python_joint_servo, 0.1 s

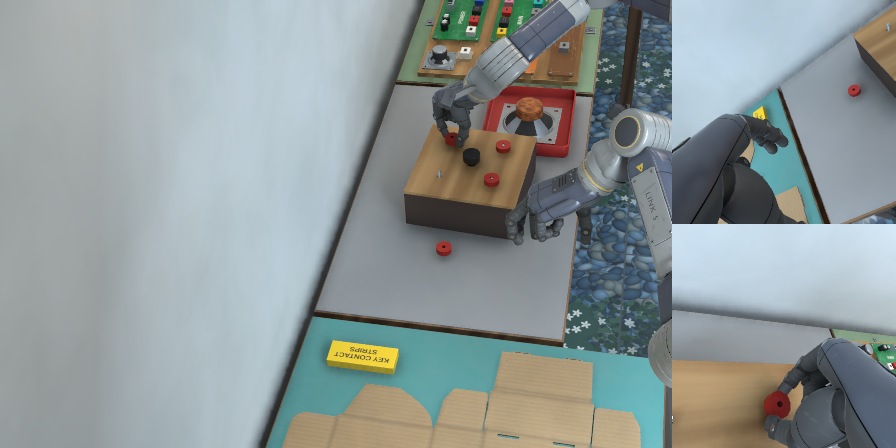R joints 27 88 -92 83 51 -93 99, 585 -170 98, 0 1 -100, 73 -68 0, 11, tips 15 29 124, 16 65 125, 7 45 63, -10 43 56, -22 42 51. L joints 57 82 -65 130 64 -99 62, 401 184 191, 0 0 -100, -100 0 0, 84, tips 15 3 125, 24 -96 125, 7 -96 125, -10 -40 66, -21 -39 59. Torso joints 511. Base. Camera 424 1342 1288, 19 -71 -67, -98 -17 -10
right.servo_j([0.474, 1.527, -1.609, 1.450, 0.895, -1.624, 1.730])
right.gripper.move(0.011)
right.move_thumb(0.015, 0.029, 0.124)
right.move_index(0.016, 0.065, 0.125)
right.move_middle(0.007, 0.045, 0.063)
right.move_ring(-0.010, 0.043, 0.056)
right.move_little(-0.022, 0.042, 0.051)
left.servo_j([1.001, 1.430, -1.143, 2.271, 1.122, -1.735, 1.088])
left.gripper.move(0.084)
left.move_thumb(0.015, 0.003, 0.125)
left.move_index(0.024, -0.096, 0.125)
left.move_middle(0.007, -0.096, 0.125)
left.move_ring(-0.010, -0.040, 0.066)
left.move_little(-0.021, -0.039, 0.059)
torso.move(0.511)
base.move(0.000, 0.000, 0.000)

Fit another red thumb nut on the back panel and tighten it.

right.servo_j([0.331, 1.511, -1.574, 1.267, 0.922, -1.832, 1.974])
right.gripper.move(0.000)
right.move_thumb(0.018, 0.042, 0.121)
right.move_index(0.018, 0.052, 0.121)
right.move_ring(-0.011, 0.042, 0.057)
left.servo_j([1.000, 1.431, -1.139, 2.269, 1.125, -1.736, 1.087])
left.move_thumb(0.015, 0.003, 0.124)
left.move_ring(-0.010, -0.040, 0.067)
left.move_little(-0.021, -0.039, 0.060)
